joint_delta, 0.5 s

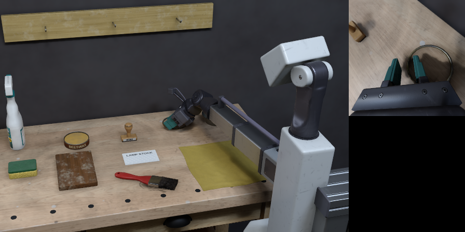R joints -13 147 147 34 -59 127, 799 264 29, 40 59 -71, 83 -56 0, 30. Torso joints 569. Base. Camera -934 716 1075, 84 -23 -49, -25 -97 2

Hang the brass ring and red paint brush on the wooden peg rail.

R493505505452475530470 B500500500
